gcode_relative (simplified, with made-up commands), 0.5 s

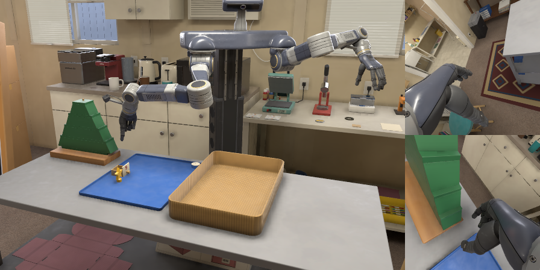R 66 -586 112, 10 -20 -98, -99 11 -12, 38, tips 15 10 124, 15 84 125, 6 43 74, -10 40 66, -22 39 59. L 366 472 336, 0 0 -100, -100 0 0, 96, tips 15 12 123, 21 -106 124, 4 -106 125, -13 -107 122, -28 -104 102. Base. Camera 1631 -737 629, -90 31 -32, 32 95 0

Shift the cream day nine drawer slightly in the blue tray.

T1 G91 G1 X106.9 Y-18.9 Z-23.8 A7.8 B2.8 C-18.5 S38.0
